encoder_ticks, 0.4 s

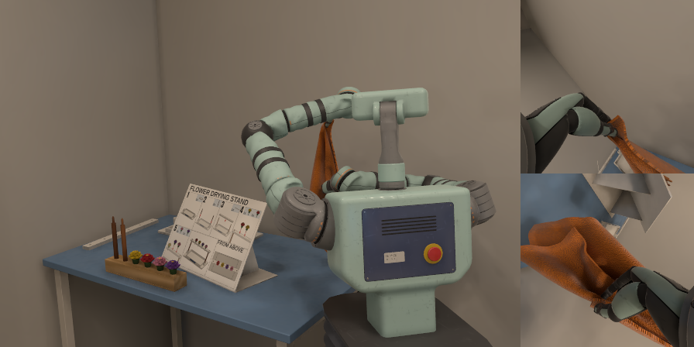R joints 87 31 -62 113 58 -129 43, 552 -33 286, 72 -63 -27, 62 77 -13, 3, tips 13 28 105, 13 50 106, 5 37 61. L joints 124 42 -62 99 92 -128 132, 537 12 514, 61 0 -79, -78 -20 -60, 0, tips 11 -35 106, 14 -48 107, 5 -38 52. Torso joints 221. Base. Camera -1205 565 746, 96 -18 -21, -19 -98 -2
3033,2398,1337,3335,2707,575,2540,3,13,28,105,13,50,106,5,37,61,3453,2525,1338,3174,3092,593,3550,0,11,-35,106,14,-48,107,5,-38,52,221,0,0,2048

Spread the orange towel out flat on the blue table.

3031,2391,1336,3335,2708,565,2547,4,13,26,105,13,52,106,5,37,62,3453,2525,1338,3174,3092,593,3550,0,15,-61,95,18,-20,94,5,-38,52,221,0,0,2048
